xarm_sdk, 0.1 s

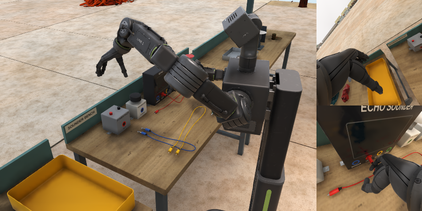R 527 -483 92, 30 41 -86, 39 -88 -28, 14, tips 14 21 90, 14 58 92, 6 37 62, -8 34 55, -18 34 49. L 528 211 535, 0 0 -100, -100 0 0, 81, tips 13 10 103, 18 -89 104, 3 -90 105, -11 -90 102, -24 -88 86. Base. Camera 44 1099 973, 28 -81 -50, -95 -31 -3
right.set_servo_cartesian([527.0, -483.0, 91.8, -162.1, -24.8, 16.5])
right.set_gripper_position(148)
right.move_thumb(14.1, 20.7, 90.2)
right.move_index(14.2, 57.9, 91.7)
right.move_middle(5.6, 36.7, 61.7)
right.move_ring(-8.5, 33.6, 54.9)
right.move_little(-18.0, 33.8, 48.9)
left.set_servo_cartesian([528.1, 210.9, 535.4, 179.9, 0.1, -90.0])
left.set_gripper_position(850)
left.move_thumb(12.7, 10.3, 103.3)
left.move_index(17.7, -89.0, 104.3)
left.move_middle(3.3, -89.5, 105.2)
left.move_ring(-10.5, -90.1, 102.1)
left.move_little(-23.7, -87.9, 85.7)
base.move(0.0, 0.0, 0.0)

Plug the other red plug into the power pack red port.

right.set_servo_cartesian([540.2, -457.4, 83.3, -167.6, -25.3, 35.3])
right.set_gripper_position(146)
right.move_thumb(13.8, 20.8, 90.1)
right.move_index(13.8, 58.7, 91.6)
right.move_middle(5.7, 36.6, 61.3)
right.move_ring(-8.5, 33.7, 55.2)
right.move_little(-17.9, 33.3, 49.4)
left.set_servo_cartesian([527.8, 210.9, 535.6, 180.0, 0.0, -90.0])
base.move(0.1, -0.1, 0.0)
